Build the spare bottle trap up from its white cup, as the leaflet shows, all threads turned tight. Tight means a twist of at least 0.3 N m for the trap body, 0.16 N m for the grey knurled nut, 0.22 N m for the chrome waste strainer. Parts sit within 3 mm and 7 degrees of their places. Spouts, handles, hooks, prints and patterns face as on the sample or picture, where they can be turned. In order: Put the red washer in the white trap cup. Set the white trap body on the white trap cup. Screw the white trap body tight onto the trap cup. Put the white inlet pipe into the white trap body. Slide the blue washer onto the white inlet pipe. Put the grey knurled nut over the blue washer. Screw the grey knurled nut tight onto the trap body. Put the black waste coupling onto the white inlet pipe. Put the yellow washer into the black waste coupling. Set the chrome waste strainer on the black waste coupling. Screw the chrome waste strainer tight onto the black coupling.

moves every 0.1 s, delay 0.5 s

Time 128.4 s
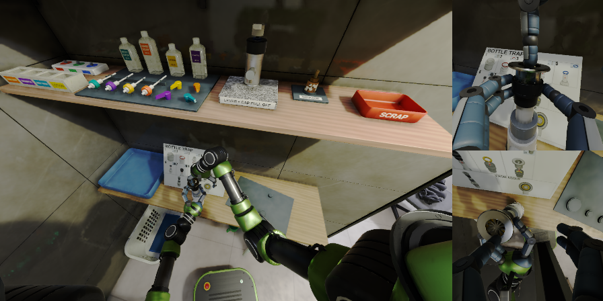C548 R470670350498600504600502501091t500446646i512555647m488555647e531651283 L459683351493492599600500507041t500529644i512470646m488474646e444659213

R532503489
R523503476
R512503468t500505500
R496503467t500506500
R484503471
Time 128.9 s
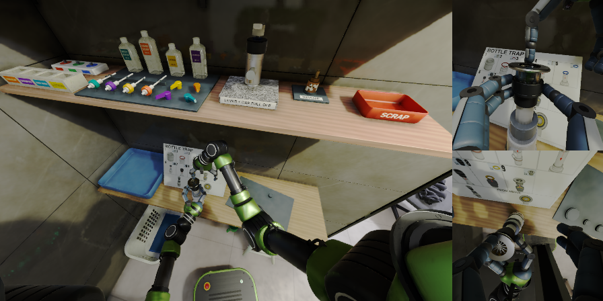C548 R475671358497600504600503501097t500441646i512555647m488555647e532649287 L459683350493492599600500507041t500529644i512470646m488474646e444659212

R478503481
R478503490
L500502500
R490504497t500494500
R496504498t500492500
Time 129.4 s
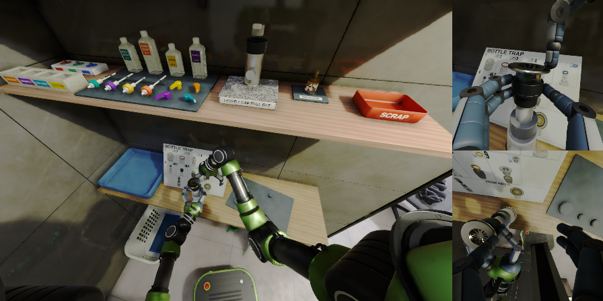C548 R479671349498600504600502500092t500445645i512555647m488555647e535654279 L459683350493492599600500507041t500529644i512470646m488474646e444659212

Rt500491500
Rt500490500
Rt500490500
R499503499500499498500t500501500i500496500m500496500
R499498499500493498500t500510500i500489500m500488500
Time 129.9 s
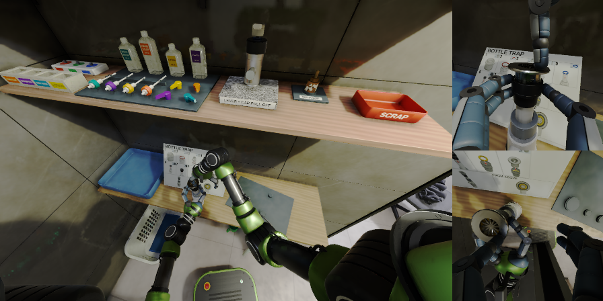C548 R473671347498600504600502500087t500451646i512555647m488555647e533653279 L458683350493492599600499507040t500529644i512469647m488474646e444659212

R497494501500485498500i500488500
R484493506500479498500t500511500i500490500m500489500
R470494511500476498500t500502500i500498500m500498500
R460496514500475498500t500506500i500495500m500495500
R459499514500475499500t500502500i500498500m500498500
